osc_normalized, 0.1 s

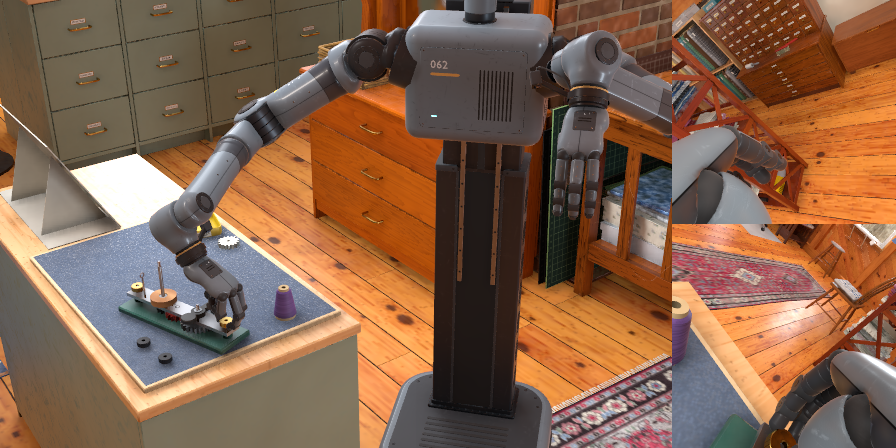R 499 -428 70, 0 0 -100, 33 94 0, 19, tips 18 30 123, 25 64 124, 6 66 124, -14 43 56. L 564 219 442, 0 1 -100, -100 1 0, 96, tips 17 13 122, 29 -106 123, 6 -107 125, -18 -107 121. Base. Camera 1977 254 1094, -85 -26 -45, -27 96 -3

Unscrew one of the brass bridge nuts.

[0.000, 0.001, -0.004, -0.001, 0.002, -0.260, 0.59, 0.006, -0.008, 0.000, 0.000, 0.007, 0.007, 0.000, 0.000, 0.000, 0.000, 0.000, 0.000, 0.000, 0.000, 0.000, 0.000, 0.000, 0.000, -1.00, 0.000, 0.000, 0.000, 0.000, 0.000, 0.000, 0.000, 0.000, 0.000, 0.000, 0.000, 0.000, 0.000, 0.000, 0.001]
